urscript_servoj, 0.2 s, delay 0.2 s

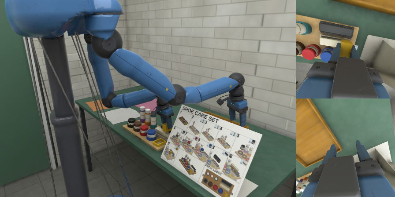R joints 0 43 59 0 -92 0, 713 -219 182, 17 0 -98, 0 -100 0, 64. L joints -38 3 107 -11 -103 53, 417 7 108, 21 8 -97, 31 -95 0, 32. Torso joints 747. Base. Camera -38 -1038 680, 29 90 -33, 95 -32 -3
servoj([0.0059, 0.7550, 1.0260, 0.0036, -1.6068, -0.0020]) # right
rq_move(80) # right
servoj([-0.6616, 0.0520, 1.8728, -0.1981, -1.7947, 0.9231]) # left
rq_move(168) # left
set_torso([0.747])
set_base([0.000, 0.000, 0.0000])

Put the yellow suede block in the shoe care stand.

servoj([-0.8042, -0.0068, 1.9282, -0.2122, -1.8196, 1.0590]) # left
rq_move(255) # left
set_base([0.000, 0.000, -0.0001])
